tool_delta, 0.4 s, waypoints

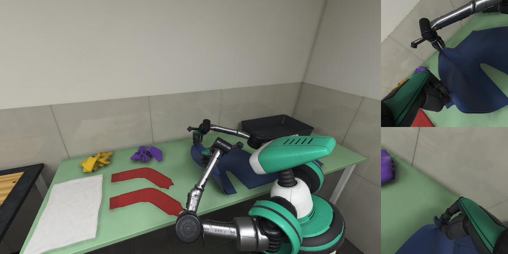R 41 677 1085, -8 100 -1, -30 -1 96, 0, tips 15 34 125, 22 49 125, 8 50 126, -13 47 122, -28 49 109. L 117 595 738, -1 100 2, 30 2 -95, 0, tips 15 -38 124, 22 -51 126, 3 -48 126, -12 -47 122, -27 -49 109. Base. Camera 774, 0 45 89, 100 -1 0

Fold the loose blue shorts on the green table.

R498500496500501500499t504539481i496478489m497489494r500501500l500500500 L507500493500500500500t505464481i497523489m503511494l500500500 B500500500
